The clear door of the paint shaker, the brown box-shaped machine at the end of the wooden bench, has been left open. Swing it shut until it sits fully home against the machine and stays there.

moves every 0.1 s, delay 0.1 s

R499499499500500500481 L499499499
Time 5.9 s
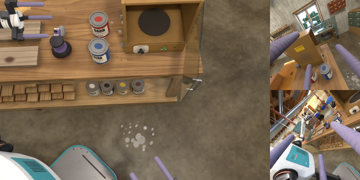C570 R507704252445507583583507555116e502747124 L423694392600507505503521402116e291732332

R502499501
R506500505499501499461
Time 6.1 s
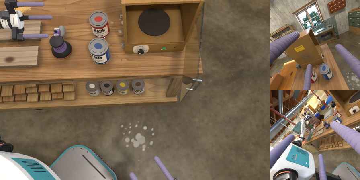C570 R507704252445507583583507555116e502747123 L422694392600507505503521402116e291732332

R514501512497503499500 L500499499
R523501520496504499464
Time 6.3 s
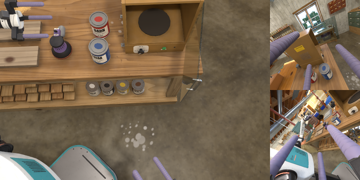C570 R509704254446509584584507554081e503746124 L422694392600507505503521402116e291732332

R531502528495505498500
R536502534493506497478
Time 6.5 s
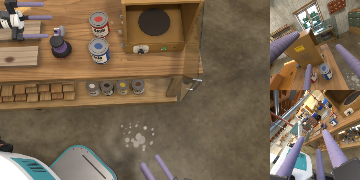C570 R515705259448512585586508551058e507741125 L423694392600507505503521402116e291732332

R539502536492507497500
R540502536493507497477
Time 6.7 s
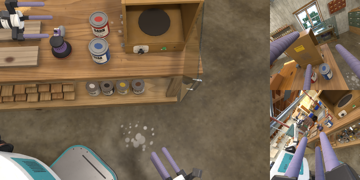C570 R524706267452518586588509547039e514732128 L423694392600507505503521402116e291732332

R540502537493508497500
R540502537493508497477
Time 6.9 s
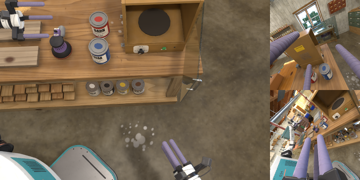C570 R533706275457524587590510542019e520721132 L423694392600507505503521402116e291732332

R540503537493508497500
R540503537493508497500
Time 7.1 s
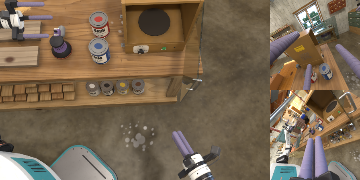C570 R542707284462529588592510537008e525710138 L423694392600507505503521402116e291732332

R539503538492508497500
R538502539492508497500
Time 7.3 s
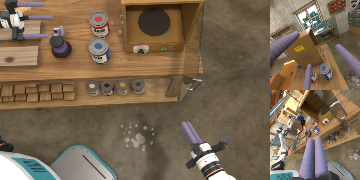C570 R551708292467535588594511531008e529700145 L423694392600507505503521402116e291732332

R537502540493507497500
R536503540493507497500
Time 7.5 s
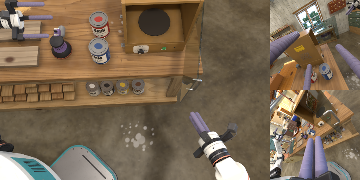C570 R559708301472541587596510526008e532691155 L423694392600507505503521402116e291732332

R533503542493508496500
R529502545493508496500e507483553
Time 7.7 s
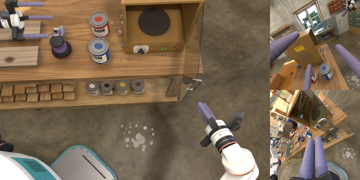C570 R567709310477547585597510521008e535684166 L423694392600507505503521402116e291732332

R521502546493508497500e505488554
R512503546494507497500e500487553
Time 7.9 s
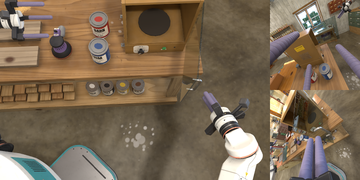C570 R573710320482552584598509516008e536680177 L423694392600507505503521402116e291732332

R505502541495506497500
R500501533496505498500
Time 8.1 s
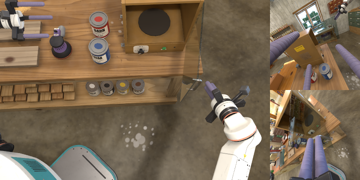C570 R576711330487556582599507511009e537677189 L423695392600507505503521402116e291732332

R499500523497504498500
R499500513498503499500
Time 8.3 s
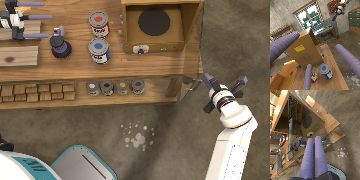C570 R576711337490559580600506508008e536674197 L422695392600507505503521402116e291732332

R499500506
hold
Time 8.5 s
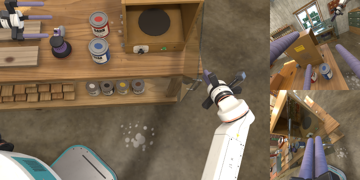C570 R575711340492560579600506506008e535673201 L422694392600507505503521402116e291732332

hold
hold
hold
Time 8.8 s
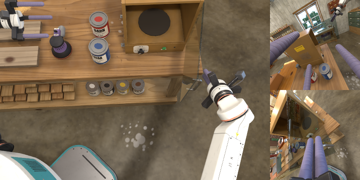C570 R575711340492560580600506505008e535673202 L423694392600507505503521402116e291732332

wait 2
R500498496
hold
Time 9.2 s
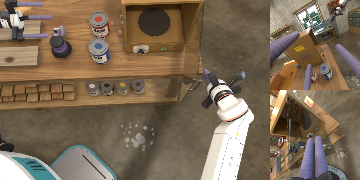C570 R575711340492560580600506505008e535673202 L422694392600507505503521402116e291732332

hold
hold
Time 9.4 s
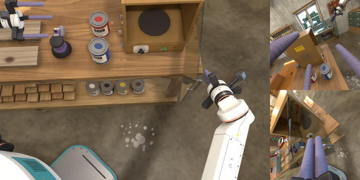C570 R575711340492560580600506505008e535673201 L423694392600507505503521402116e291732332

hold
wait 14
R497499499500500499500
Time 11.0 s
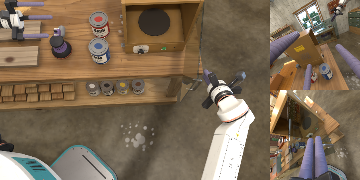C570 R575711340492560580600506505009e535673201 L423694392600507505503521402116e291732332

R494500500
R490500500500501500500
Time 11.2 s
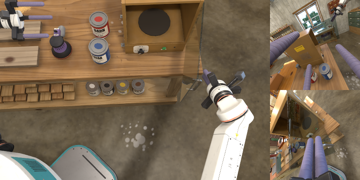C570 R575711340493560580600505505009e535673201 L423694392600507505503521402116e291732332

R485499500501501500500
R480498501501501500500
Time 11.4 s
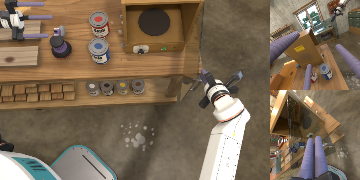C570 R572712340493560580600505505009e534672200 L423694392600507505503521402116e291732332

R475499502501501500500
R470499504501502500500
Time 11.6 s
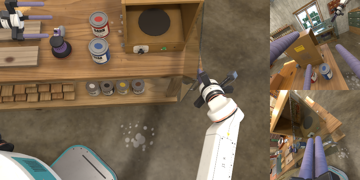C570 R568711341494559580600505504009e534671199 L423694392600507505503521402116e291732332

R465499506e491483501
R461499509500502500500
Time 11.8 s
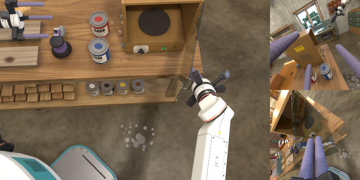C570 R561712342495559581600505502009e532668198 L423694392600507505503521402116e291732332

R459499512501503500500
R457499516501502500500
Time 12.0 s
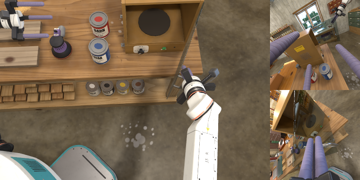C570 R552712345497559581600505500009e530663198 L423694392600507505503521402116e291732332

R458499519501502500500
R460499522501502500500e483484524
